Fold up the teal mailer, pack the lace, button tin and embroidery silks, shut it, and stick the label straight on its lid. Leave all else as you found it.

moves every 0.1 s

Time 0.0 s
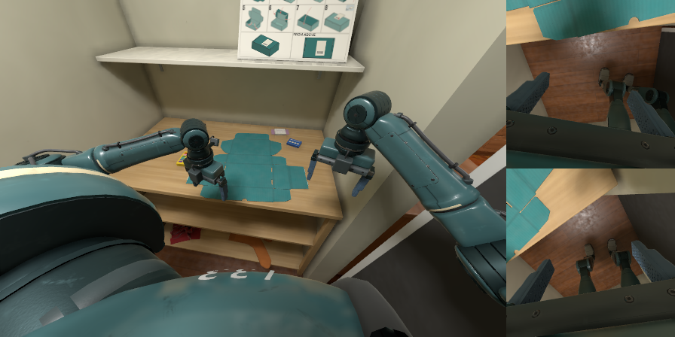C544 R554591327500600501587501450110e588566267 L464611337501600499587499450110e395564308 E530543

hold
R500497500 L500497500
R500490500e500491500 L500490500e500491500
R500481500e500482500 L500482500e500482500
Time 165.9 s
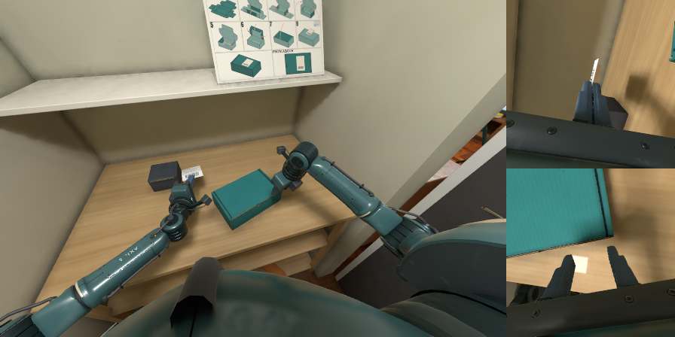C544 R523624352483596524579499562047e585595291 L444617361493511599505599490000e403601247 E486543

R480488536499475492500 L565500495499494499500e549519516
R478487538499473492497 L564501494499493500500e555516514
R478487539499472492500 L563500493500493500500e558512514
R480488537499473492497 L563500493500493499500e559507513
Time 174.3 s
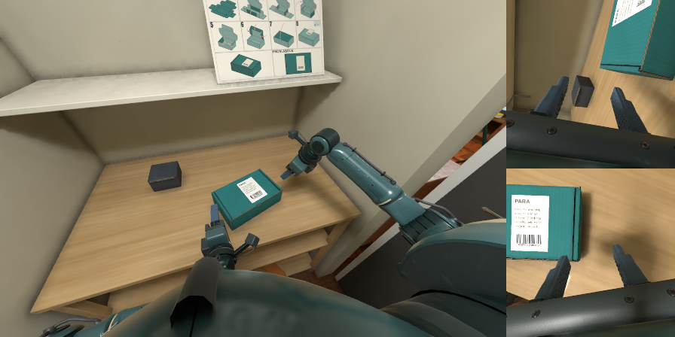C544 R533615366472588538565488575060e595589291 L471617320476524594515597479060e414609244 E486543

hold
hold
hold
hold
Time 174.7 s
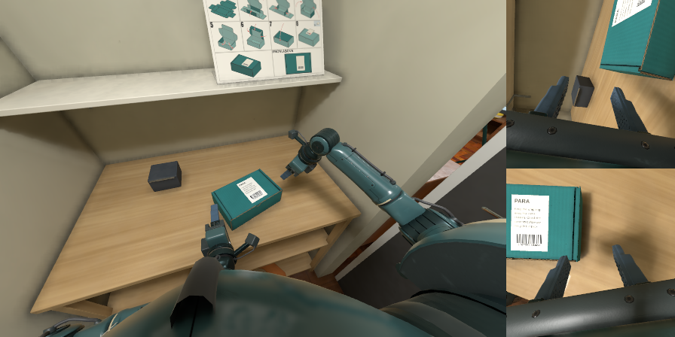C544 R533615366472588538565488575060e595589291 L471617320476524594515597479060e414609244 E486543

hold
hold
hold
hold
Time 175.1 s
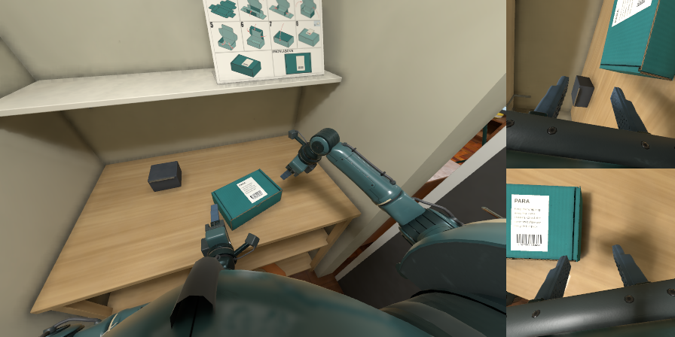C544 R533615366472588538565488575060e595589291 L471617320476524594515597479060e414609244 E486543

done
